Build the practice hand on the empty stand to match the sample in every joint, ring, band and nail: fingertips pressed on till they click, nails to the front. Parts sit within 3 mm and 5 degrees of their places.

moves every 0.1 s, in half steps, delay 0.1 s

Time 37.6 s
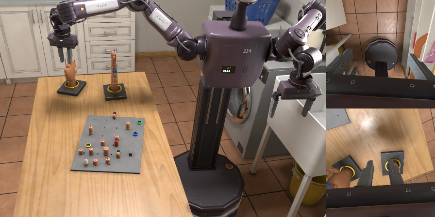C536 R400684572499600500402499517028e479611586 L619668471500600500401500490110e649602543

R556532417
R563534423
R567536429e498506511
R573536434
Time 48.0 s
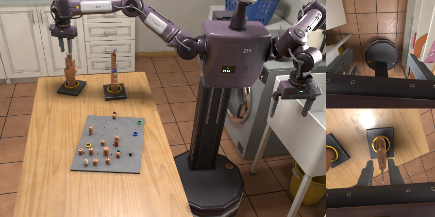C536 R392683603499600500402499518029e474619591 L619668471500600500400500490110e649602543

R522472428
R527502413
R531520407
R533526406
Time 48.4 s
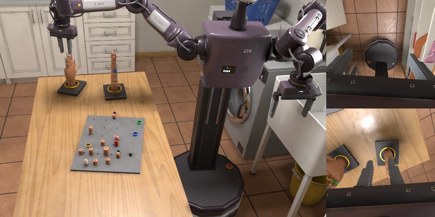C536 R397679586499600500402499518029e478613586 L619668471500600500401500490110e648602543

R533530406
R535530407
R535530407e497502493
R536532409
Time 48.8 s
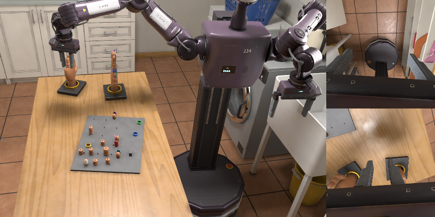C536 R404686564499600500402499518029e479611588 L619668471500600500401500490110e649602543

R538532408
R540534410
R539534412
R539536412
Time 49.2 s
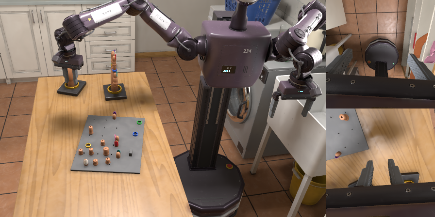C536 R411694543499600500402500518029e477613585 L619668471500600500400500490110e649602543

R541536412
R542538413
R543540415
R545540416
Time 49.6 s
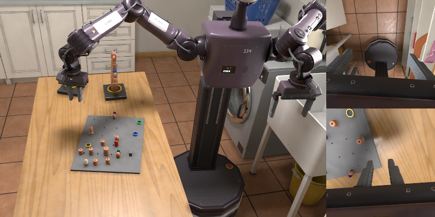C536 R420703523500600500402500518029e474618579 L619668471500600500400500490110e649602543

R545540416e493524443
R546540418
R548542419
R546542418
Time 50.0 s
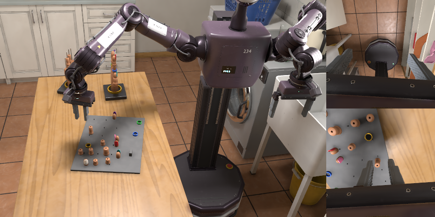C536 R430712504500600500402500518029e472623568 L619668471500600500400500490110e649602543

R544544425
R541546433
R532542449
R520534473
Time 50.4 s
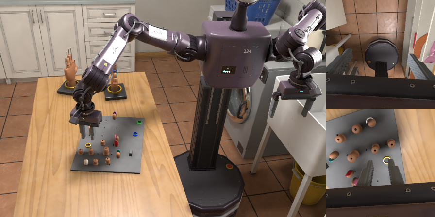C536 R438723487500600500402500518029e473629554 L619668471500600500400500490110e649602543

R511522489
hold
hold
hold
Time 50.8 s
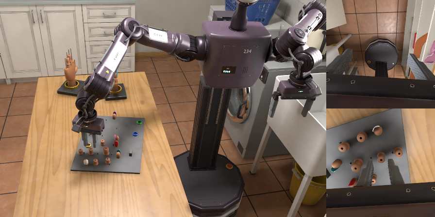C536 R440727484500600499402500518029e473631550 L619668471500600500400500490110e649602544

hold
R501514502
R499528503502498499500
R499534503
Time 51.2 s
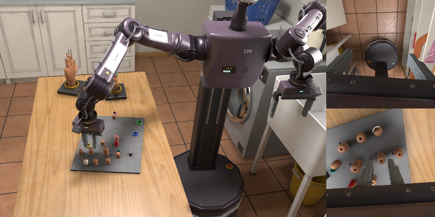C536 R440729484500600500402500518029e473632550 L619668471500600500400500490110e649602543

R501530502
R503522503
R504510505
hold
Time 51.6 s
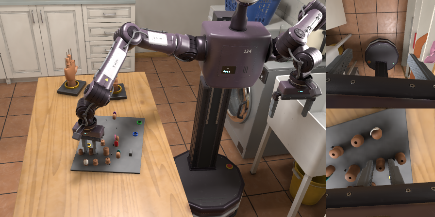C536 R440736484500600500401500517029e473635548 L619668471500600500400500490110e649602543

R501498504
hold
R503498503500500500471
hold
hold
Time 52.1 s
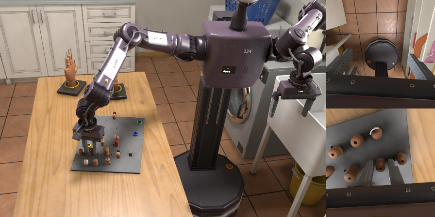C536 R440736484500600500401500517029e473636548 L619668471500600500400500490110e649602543

R501496504
hold
hold
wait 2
R499474509
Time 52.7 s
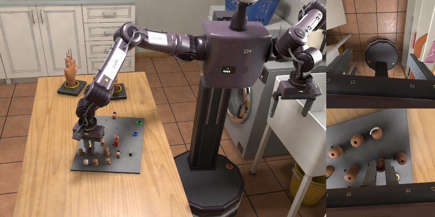C536 R440736484500600500401500517015e473636548 L619668471500600500400500490110e649602543

R494450517
R481438539
R467436564e494470545
R458440580
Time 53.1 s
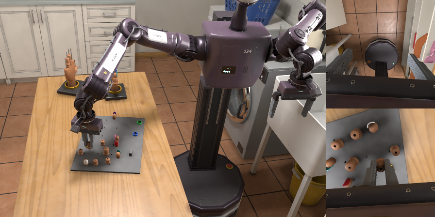C536 R437728488500600500401500517015e472632553 L619668471500600500400500490110e649602544

R456444587
R456448587
R456450587
R457450589
